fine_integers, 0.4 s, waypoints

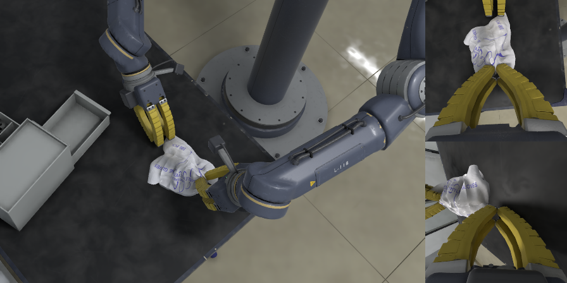R 680 90 12, 13 63 -77, -16 -75 -64, 0. L 703 243 53, -4 -50 -87, -100 9 0, 0. Camera 1103 449 1115, -40 -22 -89, -68 73 12
67967,9038,1208,-24315,2498,-884,0,70340,24311,5297,18304,-20011,4918,0

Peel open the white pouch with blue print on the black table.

67965,9065,1164,-24318,2492,-885,111,70137,26406,4148,16810,-18314,6842,0
